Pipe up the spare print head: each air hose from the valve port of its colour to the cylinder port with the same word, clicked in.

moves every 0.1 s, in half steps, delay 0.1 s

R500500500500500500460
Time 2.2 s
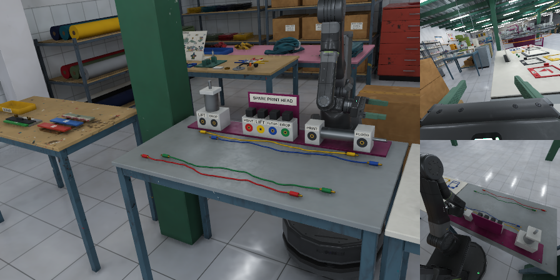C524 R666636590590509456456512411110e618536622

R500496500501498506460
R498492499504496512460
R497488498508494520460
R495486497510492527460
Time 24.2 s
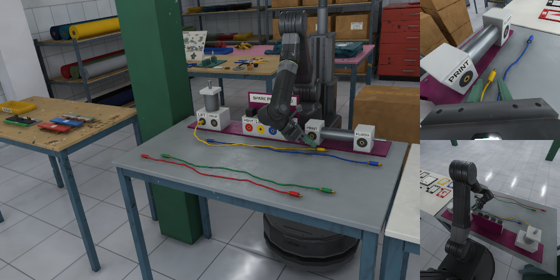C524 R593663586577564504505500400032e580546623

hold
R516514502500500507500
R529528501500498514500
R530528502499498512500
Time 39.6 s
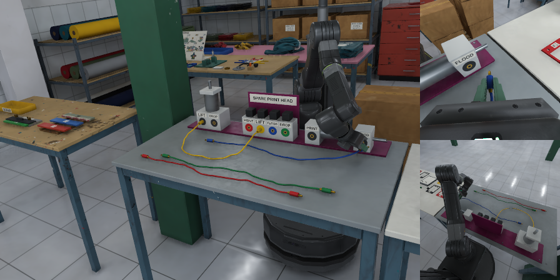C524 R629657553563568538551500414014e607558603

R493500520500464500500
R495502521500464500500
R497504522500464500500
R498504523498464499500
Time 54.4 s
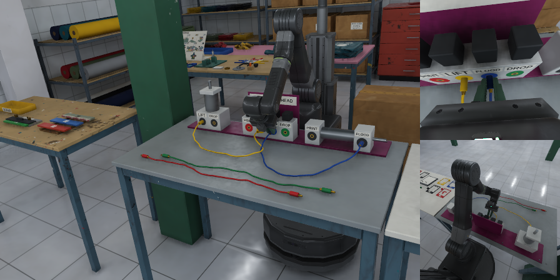C524 R554659620535576555584500445014e577543629

hold
R507500510
R500500497506498495500
R497500493
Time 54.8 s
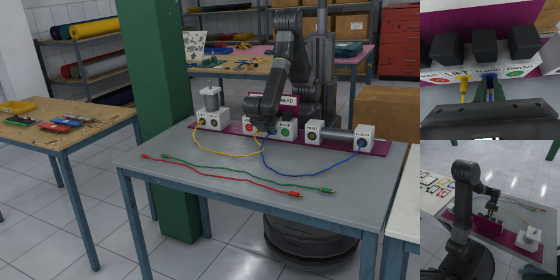C524 R554660620536574556584500446014e577545628

hold
R498500496500500500500
hold
hold
R501500498
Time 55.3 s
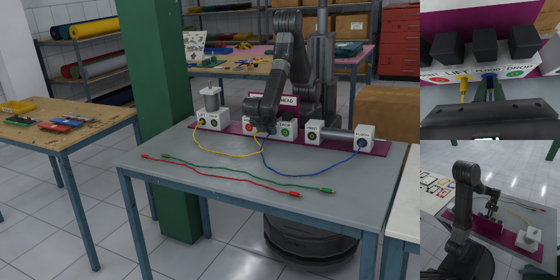C524 R554660620537574557584500446014e576545627

R502498501500500500518
hold
R502498501
hold
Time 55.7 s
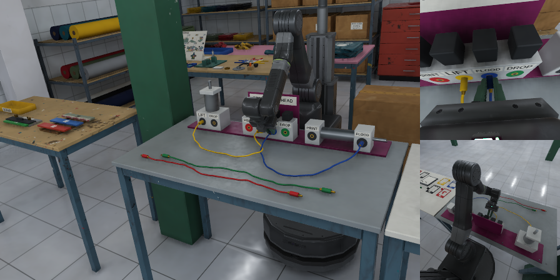C524 R554660620537574557584500446022e576545627

hold
hold
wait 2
R493484493
R480466483500496500500
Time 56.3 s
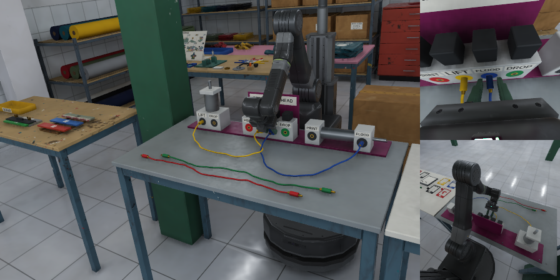C524 R554658619537574557584500446032e576545627

R463456479500482500500
R450456477503468500500
R439460476503462500500
R427466478503462500500
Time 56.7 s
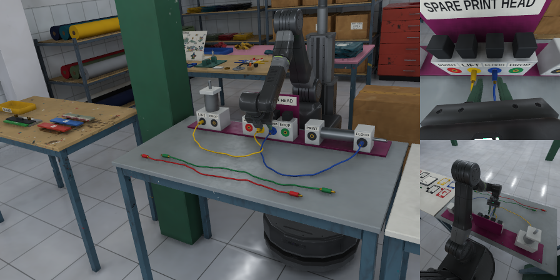C524 R543649614525573564593500464032e577546626

R418472481503462500500
R412476482503462500500
R404482483503462500500
R398488484503462500500
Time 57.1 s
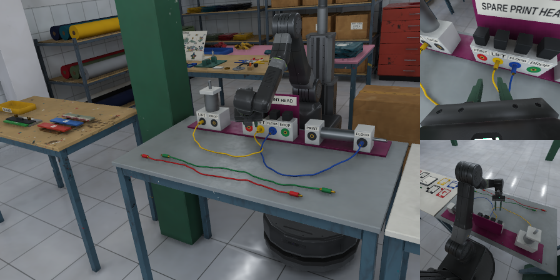C524 R524644609506571570600500491032e572550623

R393494485503460502500
R392498487503460502500
R390502489502462501500
R388508489502462501500
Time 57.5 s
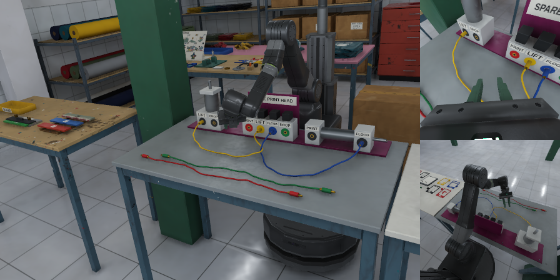C524 R503643606489570571599500516032e565556619

R387512491503460502500
R389516490503460502500
R393520493500460503500
R396524495500460503500
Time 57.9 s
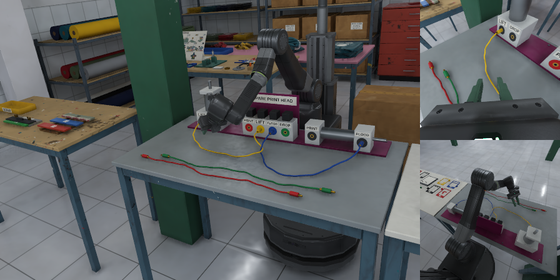C524 R476646603466568565588499547032e556563618

R399526497502460504500
R406530497502462504500
R415532499500462503500
R421536501500460503500
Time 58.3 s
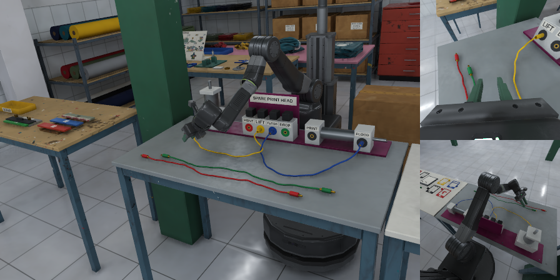C524 R455653602448566554571499570032e548568619

R430538502500460503500
R442540503500462503500
R458536504499468504500
R475528504498474503500
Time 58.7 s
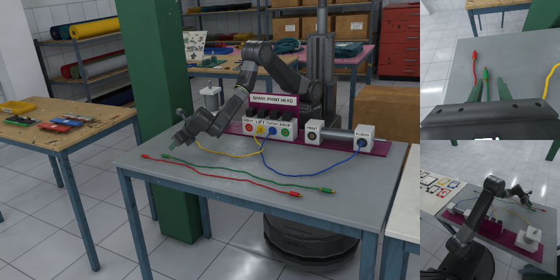C524 R441661603434564539550499587032e541571623

R490514503499484502500
R499504502
hold
hold
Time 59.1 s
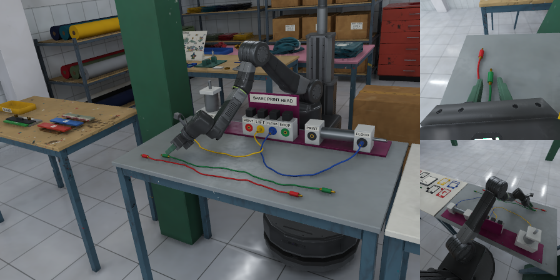C524 R440663603431564534544500590032e540571624

R490512507
R478526514
R478530514
R483520510
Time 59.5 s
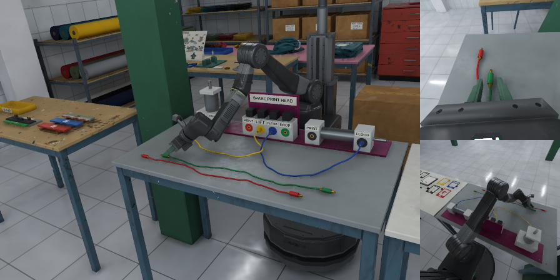C524 R436667604431564534544500590032e537575624

R490510507
R495506504
hold
hold
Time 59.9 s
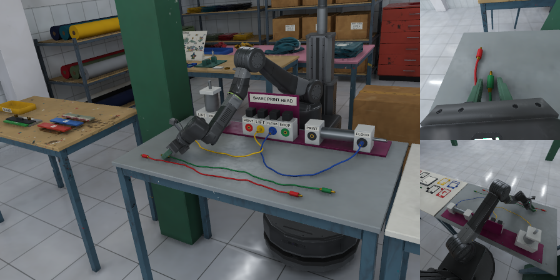C524 R434670606431564534544500590032e535577625

R502496501500500500468
hold
hold
R503498500
hold
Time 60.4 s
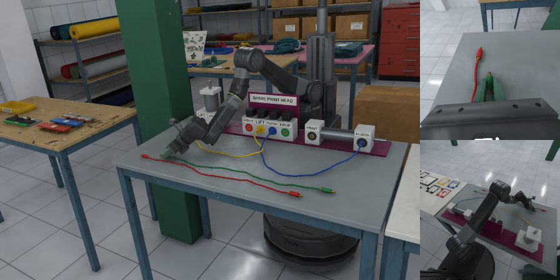C524 R434670606431564534544500590013e535577625

hold
hold
hold
hold
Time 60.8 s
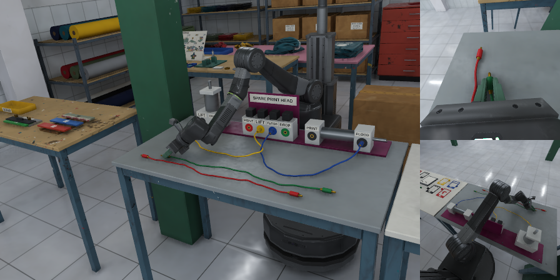C524 R434670606431564534544500590013e535577624

R505484503500502500500
R508468506500508500500
R512462514500520500500
R516466519500530500500
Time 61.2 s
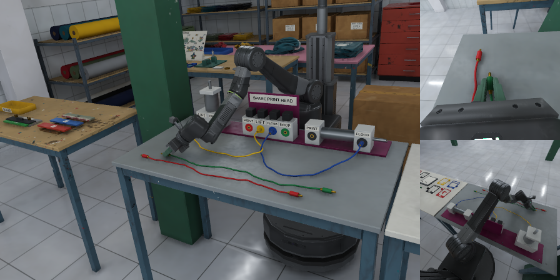C524 R435665606433564537548500588014e537575624

R521470522500536500500
R526474526500538500500
R531476529500538500500
R534478531500538500500
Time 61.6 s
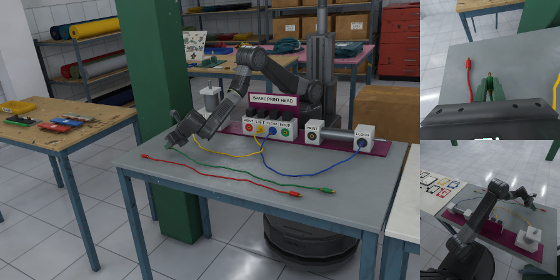C524 R439660612445565553570500572014e538576623

R537480534500536500500
R538484537500536500500
R541486539500538500500
R543488540501538498500
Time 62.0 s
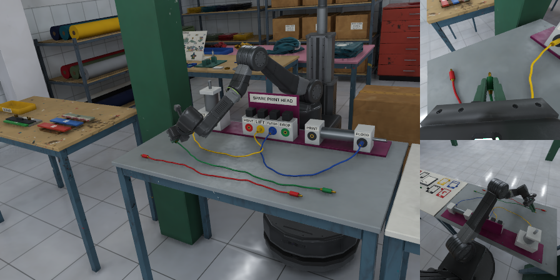C524 R448656620464565567588501547014e538575623

R543490543501538498500
R545492544500538500500
R546494545500536500500
R548496544500536500500
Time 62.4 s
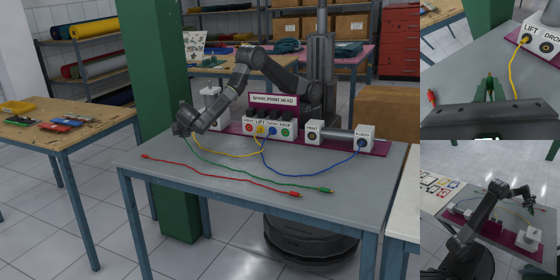C524 R457655630484565574598500521014e537574625

R548498544500538500500
R548500544500538500500
R546502545500536500500
R548502544501536498500
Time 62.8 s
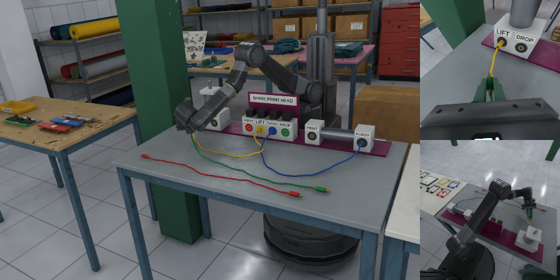C524 R466655638503565576600500496014e536572629

R546504542501538498500
R544504541500538500500
R543504540500536500500
R542506537500536500500
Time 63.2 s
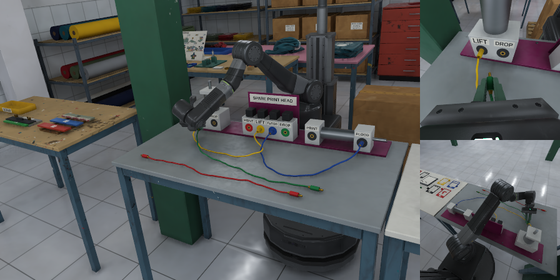C524 R476656649526565572594500466014e534570635

R539508535500536500500
R535508534500532500500
R526508528500520500500
R519506521
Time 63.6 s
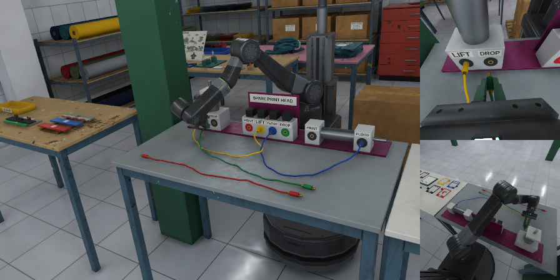C524 R483659656542565564584500446014e532569640

R512502511
hold
hold
hold
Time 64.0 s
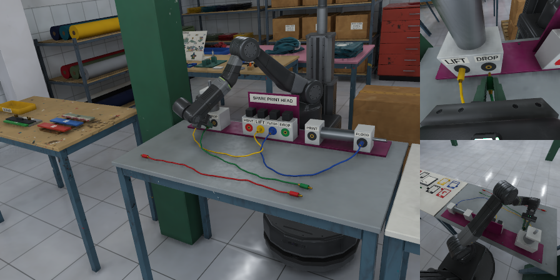C524 R484659657542565564584500445014e532568640

R507498510
R512496518
R515496520
R513498516
R511498515
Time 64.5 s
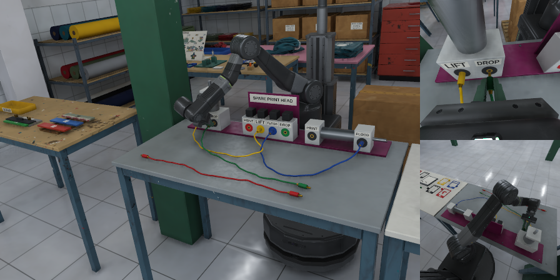C524 R486659661542565564584500446014e533566642

R511498515
R513498516
R515496520
R518498523504500498500
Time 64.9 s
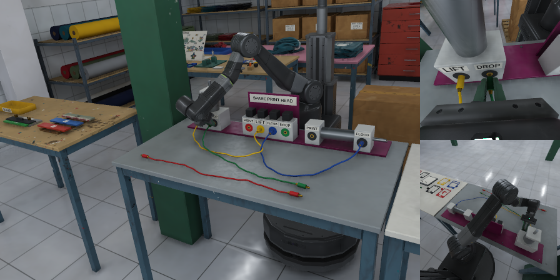C524 R487659662541566563584500446014e534564644

R519498526505500496500
R521498529506502495500
R522498531
R522498531
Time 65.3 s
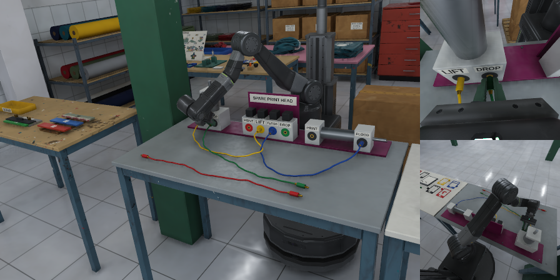C524 R488659663540567563584500446014e535563645

hold
hold
R509498509505500496500
R499500494504500498500
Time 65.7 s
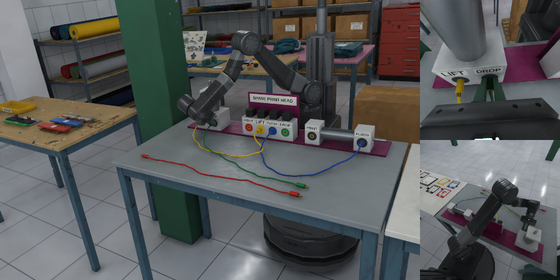C524 R488659664541566563584500446014e535563645

R497500493
hold
hold
R500498500
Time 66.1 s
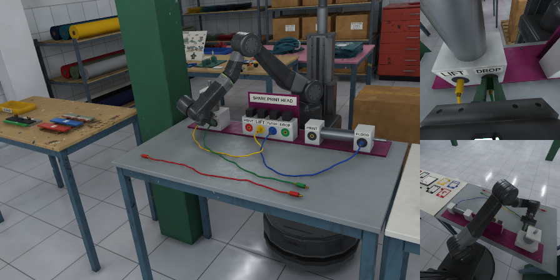C524 R488659664542565564584500445014e534565644

R502498504500498500518
hold
hold
hold
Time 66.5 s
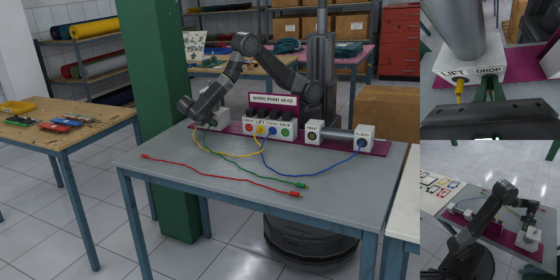C524 R488659664541565564584500446027e534564644

hold
hold
hold
R499484487499502502500
R495470472498504503500
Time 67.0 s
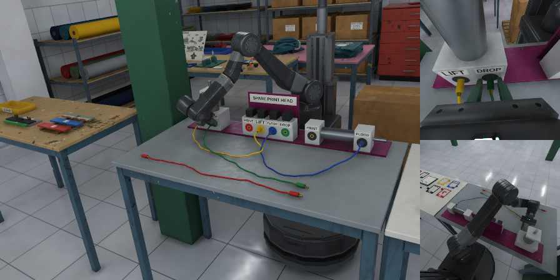C524 R488658663541565564584500445032e534564644

R498466457491512506500
R505468445486522510500
R514468432486530512500
R522470420487534511500
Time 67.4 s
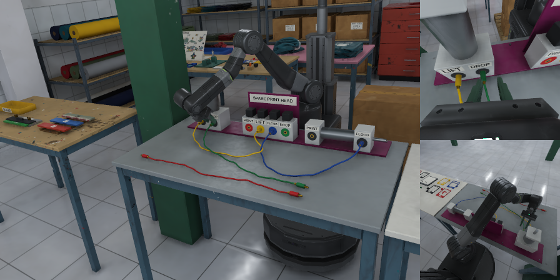C524 R489651649546574549573500431032e538561643

R532472410491534509500
R537476403493534507500
R543482401494534505500
R546484400498532503500
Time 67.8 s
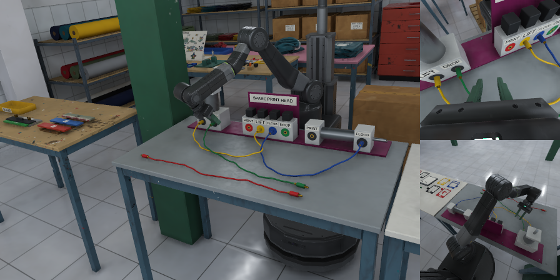C524 R497646628553578533553500415032e543558639

R551488401499530502500
R552490402499530502500
R553494405499528502500
R553496405497528500500
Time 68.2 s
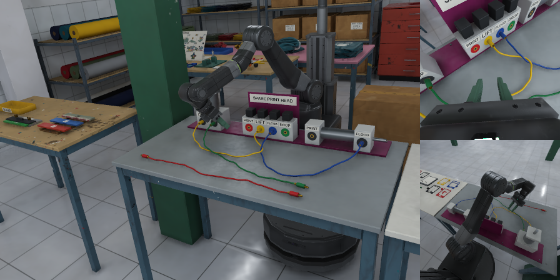C524 R507645609557579523536501407032e548557633

R554498403498528499500
R555500404500526497500
R557504406500526497500
R556506407500526497500
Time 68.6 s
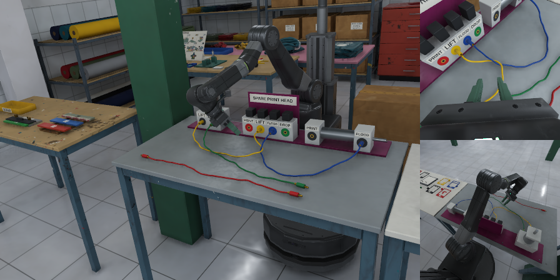C524 R519645588561578511517500402032e553558627

R556506407500528497500
R557508406500528497500
R558510408499528494500
R559514410499528494500
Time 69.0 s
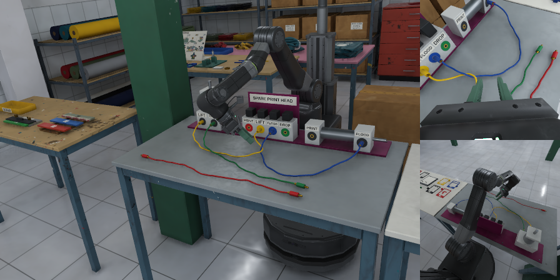C524 R533647565565576497494500400032e557559621

R559516410499528494500
R559518410498530496500
R556522410496532495500
R557524413497532493500
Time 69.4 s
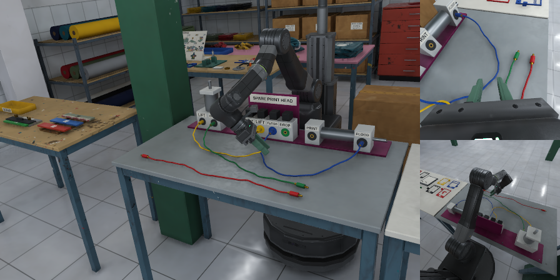C524 R544651547566574483475500403032e562560616

R555528416496534492500
R554530421496536492500
R547534433496536492500
R539536445495536494500
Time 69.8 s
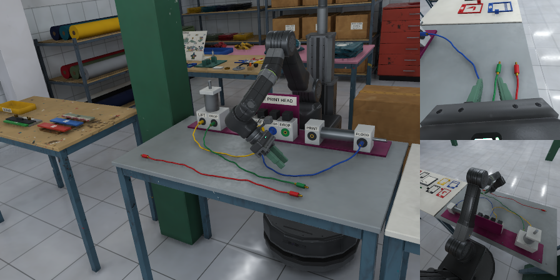C524 R555657530564569465451500413032e567562611

R528534461495532494500
R516526477495524497500
R507514490497514498500
hold
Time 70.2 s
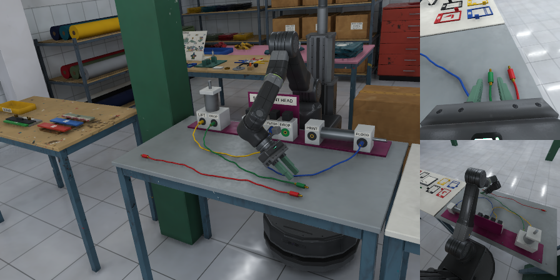C524 R560663523559565452437500423032e568563609

hold
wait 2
R512514494500502500500
R520528485500504500500
R522530483
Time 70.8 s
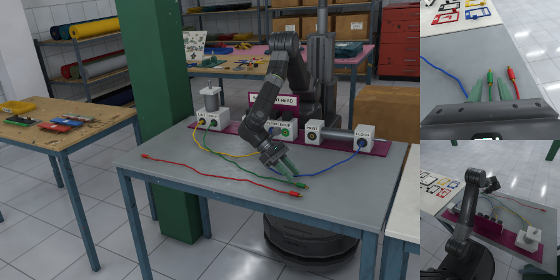C524 R561665522558565451436500424032e569564607

R517522490
R511512495
R507506497
hold
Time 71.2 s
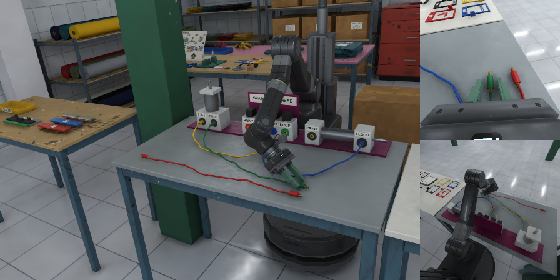C524 R564669520558565451435500424032e570566605

hold
R499498502499500502468
hold
R502498501500500500500
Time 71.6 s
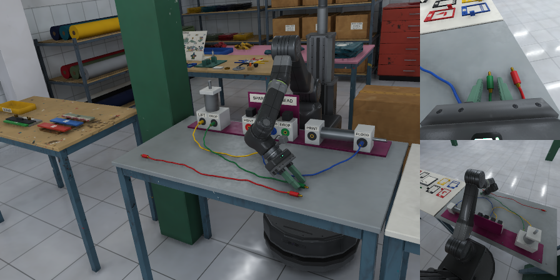C524 R564670520557565450435499424015e570566605

hold
hold
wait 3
R501482506500498500500
R500464510500494500500
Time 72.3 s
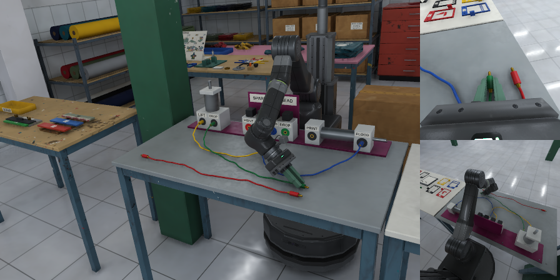C524 R565669520558565451435500424014e570566606

R499458519500482500500
R499462529500470500500
R499466536500462500500
R497470542500462500500
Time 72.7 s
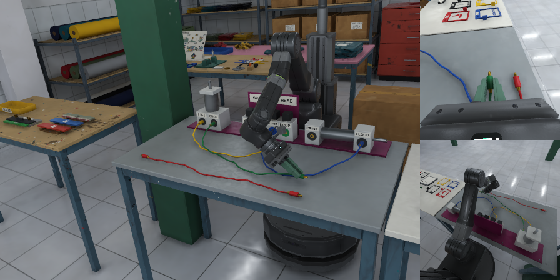C524 R564659526567566466455500411014e569564607

R495474548500462500500
R495476555500462500500
R494480560500462500500
R495482563500462500500
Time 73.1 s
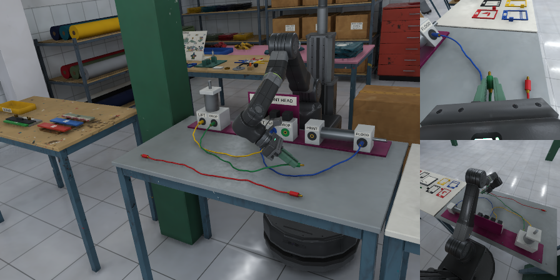C524 R563655538574566486482499402014e568564608

R494486567501462498500
R494490571501462498500
R493492576500462500500
R494494577500462500500
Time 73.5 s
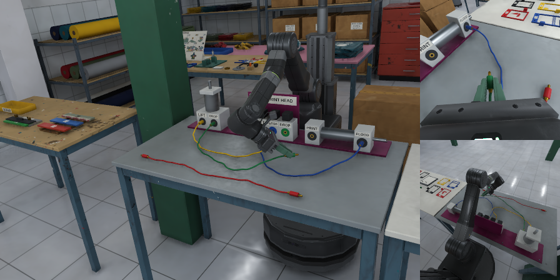C524 R561653554575565507510499401014e567563610

R493496579502462501500
R493500579502462501500
R496502578500462500500
R498504579500462500500
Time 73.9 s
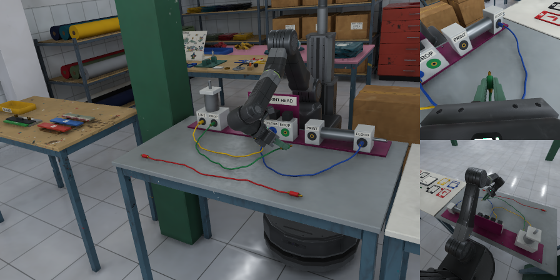C524 R559653571570565528538499407014e568561612

R498506579500462500500
R499506578502462501500
R501508574502462501500
R502510573500460500500
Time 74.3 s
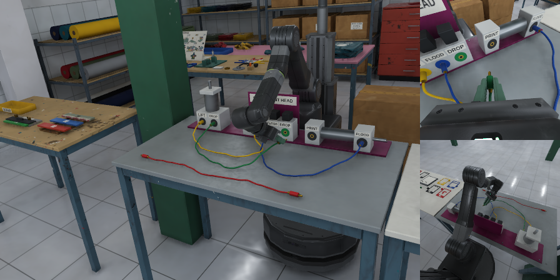C524 R559655587560565547562500422014e571557613

R505510569499462502500
R507512566499462502500
R512512562500464500500
R515512555502470501500
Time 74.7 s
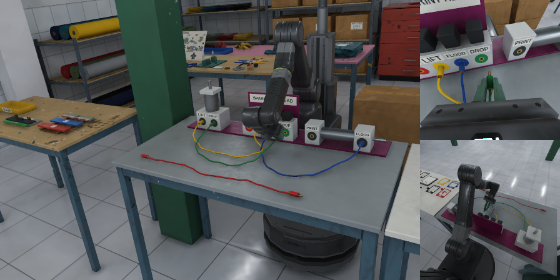C524 R560657600546565560580499439014e576554615

R514510539502482501500
R511506525
R507502515
hold
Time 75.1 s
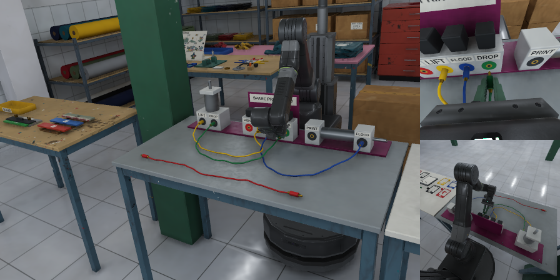C524 R563659606541565564584500446014e579552616

hold
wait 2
R506500509
R512500518
R513498519
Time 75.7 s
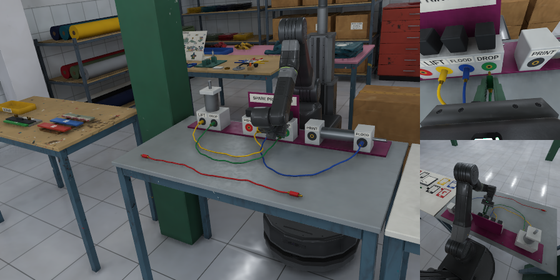C524 R564659608541565564584500446014e579551617

R512498518
R510498517
R510498514
R511498515
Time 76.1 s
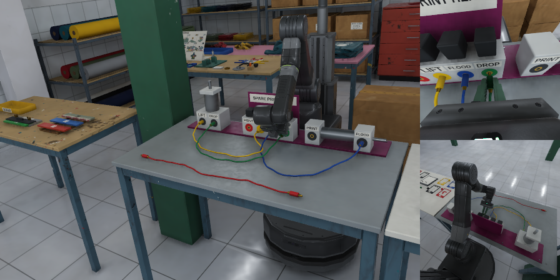C524 R565659610541566564584500446014e580549619

R513498519
R514498522502500497500
R516500526
R519500528
